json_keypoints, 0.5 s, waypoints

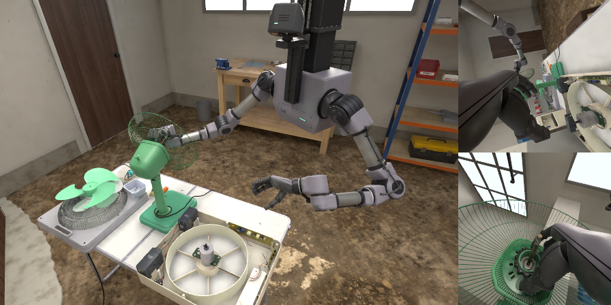R 636 -323 390, 55 76 -33, 26 22 94, 48, tips 15 3 124, 24 89 126, 5 43 74, -11 40 66, -27 38 59. L 407 176 303, 86 -18 -47, 17 98 -7, 75, tips 15 -2 124, 25 -92 125, 5 -92 125, -15 -92 121, -37 -91 108. Base. Camera 930 771 1021, -45 -71 -53, -83 55 -3
{"right": {"points": [570.1, -414.7, 429.7, 627.6, -330.7, 357.6, 645.2, -315.4, 421.7], "thumb": [14.8, 2.9, 124.5], "index": [24.3, 89.3, 126.0], "middle": [5.0, 43.1, 74.1], "ring": [-11.3, 40.5, 65.9], "little": [-27.1, 37.7, 59.5]}, "left": {"points": [303.3, 197.1, 360.1, 414.8, 222.2, 300.1, 398.9, 129.1, 306.4], "thumb": [14.8, -2.0, 124.2], "index": [24.6, -91.6, 125.5], "middle": [5.0, -91.7, 125.2], "ring": [-14.8, -91.9, 121.2], "little": [-37.4, -91.3, 108.3]}, "base": [0.0, 0.0, 0.000]}

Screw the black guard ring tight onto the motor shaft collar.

{"right": {"points": [565.2, -385.8, 464.9, 644.3, -347.9, 376.2, 626.3, -291.7, 410.2], "thumb": [14.7, 3.7, 124.5], "index": [24.6, 88.8, 126.0], "middle": [5.0, 43.2, 73.6], "ring": [-11.4, 40.5, 66.0], "little": [-27.2, 37.8, 59.1]}, "left": {"points": [303.1, 197.6, 359.9, 414.8, 222.6, 300.1, 398.5, 129.0, 306.4], "thumb": [14.9, -1.3, 124.3], "index": [24.5, -91.6, 125.4], "middle": [5.0, -91.9, 125.2], "ring": [-14.6, -92.0, 121.2], "little": [-37.2, -91.5, 108.5]}, "base": [0.0, -0.1, 0.000]}
